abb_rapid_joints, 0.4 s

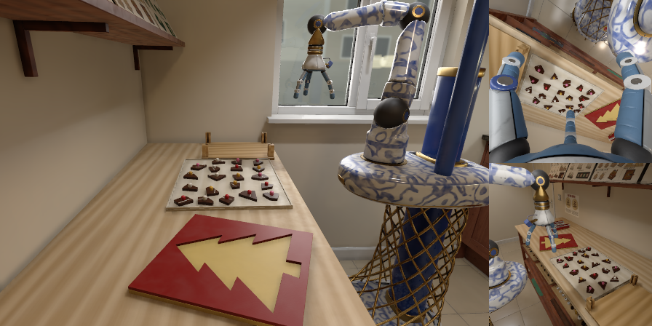R joints -34 -22 -53 114 -17 80 -104, 303 -171 329, 0 0 -100, 0 100 0, 142, tips 0 -82 147, 71 41 147, -71 41 147. Torso joints 581. Base. Camera 659 990 435, -8 -94 -32, -100 8 2
MoveAbsJ [-34.3,-21.7,-53.2,113.9,-17.5,80.0,-103.7], vmax, fine, tool0;
g_MoveTo 142.1;
Set_thumb [0.0,-81.8,146.7];
Set_index [70.7,40.8,146.7];
Set_middle [-70.7,40.8,146.7];
Set_torso [581.1];
Set_base [0.0,0.0,0.0];

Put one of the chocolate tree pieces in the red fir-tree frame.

MoveAbsJ [-34.2,-21.9,-53.2,113.9,-17.6,80.1,-103.8], vmax, fine, tool0;
Set_base [76.4,58.4,-0.6];
